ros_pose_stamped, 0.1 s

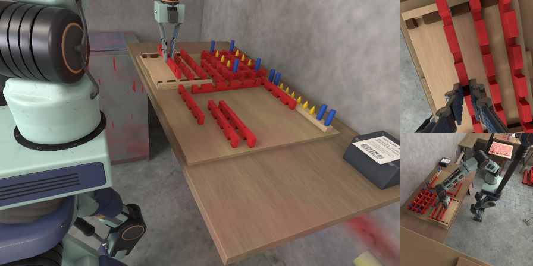R 367 479 935, 0 -1 -100, 100 0 0, 13. Base. Camera 101 -431 1273, 35 73 -59, 93 -37 10
pose: {position: {x: 0.3669, y: 0.4791, z: 0.9352}, orientation: {x: 0.706, y: 0.709, z: -0.002, w: 0.002}}
gripper: {position: 0.0134}
base: {forward: 0.0000, left: 0.0000, turn_left: 0.000}

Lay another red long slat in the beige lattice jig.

pose: {position: {x: 0.3670, y: 0.4783, z: 0.9359}, orientation: {x: 0.706, y: 0.709, z: -0.004, w: 0.009}}
gripper: {position: 0.0000}
base: {forward: -0.0001, left: -0.0002, turn_left: 0.000}
